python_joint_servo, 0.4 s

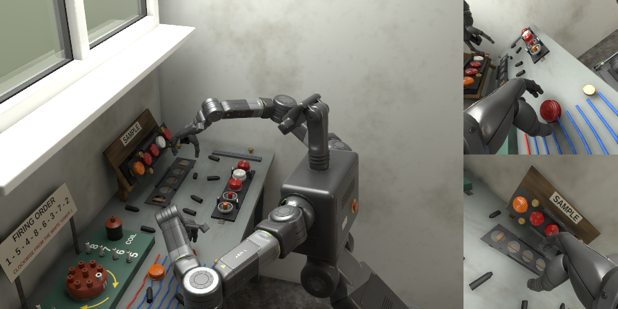R joints 109 35 -88 88 -106 70 -138, 620 -119 165, 0 0 -100, 97 25 0, 73, tips 15 3 124, 24 90 126, 6 91 125, -10 40 66, -22 39 60. L joints 83 76 -75 121 108 -60 -38, 388 235 51, 0 0 -100, -23 97 0, 70, tips 15 -4 124, 24 -89 125, 6 -89 125, -10 -40 66, -21 -39 60. Torso joints 191. Base. Camera -294 1261 1132, 39 -77 -51, -88 -47 2
right.servo_j([1.900, 0.602, -1.531, 1.537, -1.852, 1.217, -2.403])
right.gripper.move(0.073)
right.move_thumb(0.015, 0.003, 0.124)
right.move_index(0.024, 0.090, 0.126)
right.move_middle(0.006, 0.091, 0.125)
right.move_ring(-0.010, 0.040, 0.066)
right.move_little(-0.022, 0.039, 0.060)
left.servo_j([1.441, 1.333, -1.312, 2.116, 1.888, -1.054, -0.664])
left.gripper.move(0.070)
left.move_thumb(0.015, -0.004, 0.124)
left.move_index(0.024, -0.089, 0.125)
left.move_middle(0.006, -0.089, 0.125)
left.move_ring(-0.010, -0.040, 0.066)
left.move_little(-0.021, -0.039, 0.060)
torso.move(0.191)
base.move(0.000, 0.000, 0.000)

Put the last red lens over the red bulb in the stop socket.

right.move_index(0.024, 0.091, 0.126)
right.move_middle(0.006, 0.090, 0.125)
right.move_little(-0.021, 0.039, 0.060)
left.servo_j([1.385, 1.327, -1.338, 2.106, 1.850, -0.998, -0.693])
left.gripper.move(0.054)
left.move_thumb(0.015, -0.013, 0.124)
left.move_index(0.024, -0.081, 0.125)
left.move_middle(0.006, -0.081, 0.125)
